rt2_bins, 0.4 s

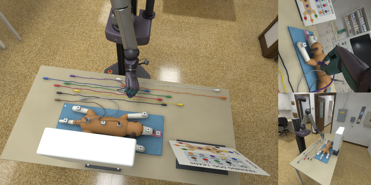R 503 102 179, 38 -30 -88, 83 52 18, 1, tips 16 36 124, 16 58 126, 7 45 63, -10 43 56, -22 41 51. Base. Camera 920 159 1079, -44 0 -90, -12 99 5

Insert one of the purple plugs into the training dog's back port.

0 186 82 143 85 112 147 255 128 128 128 128 128 128 128 128 128 128 128 128 128 128 128 128 128 128
